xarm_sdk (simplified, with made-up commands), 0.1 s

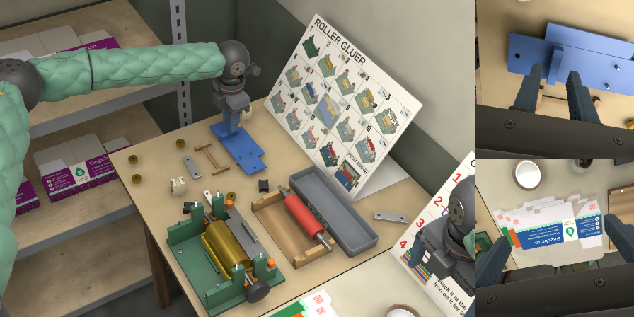R 751 2 303, 0 0 -100, 0 -100 0, 110. L 768 724 66, 0 0 -100, 1 -100 0, 30. Base. Camera 226 -247 1103, 35 59 -73, 87 -49 1
right.set_servo_cartesian([751.3, 2.1, 303.3, 179.9, 0.1, 0.0])
right.set_gripper_position(850)
left.set_servo_cartesian([768.2, 723.8, 66.0, -179.8, 0.2, 0.8])
left.set_gripper_position(230)
base.move(0.0, 0.0, 0.0)

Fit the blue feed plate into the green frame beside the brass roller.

right.set_servo_cartesian([751.6, 2.1, 303.1, 179.9, 0.1, 0.0])
left.set_servo_cartesian([768.6, 723.4, 60.2, -179.9, 0.3, 0.9])
